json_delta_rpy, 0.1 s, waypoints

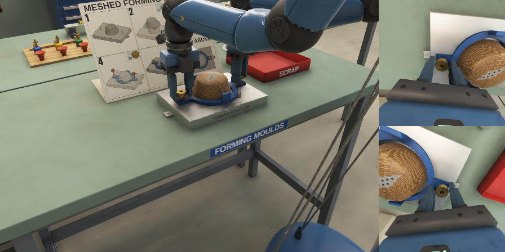R 421 -107 62, 0 0 -100, 1 -100 0, 37. L 519 71 62, 0 0 -100, -57 -82 0, 37. Base. Camera 87 752 478, 43 -72 -55, -86 -50 -2

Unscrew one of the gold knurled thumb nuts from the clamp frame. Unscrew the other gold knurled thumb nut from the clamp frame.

{"right": {"position": {"x": 0.0, "y": 0.0, "z": -0.8}, "rotation": {"roll": 0.0, "pitch": 0.0, "yaw": -10.1}, "grip": 0.44}, "left": {"position": {"x": 0.6, "y": -0.4, "z": -1.3}, "rotation": {"roll": 0.0, "pitch": 0.0, "yaw": -10.2}, "grip": 0.44}, "base": {"forward": 0.5, "left": 0.3, "turn_left": 0.0}}
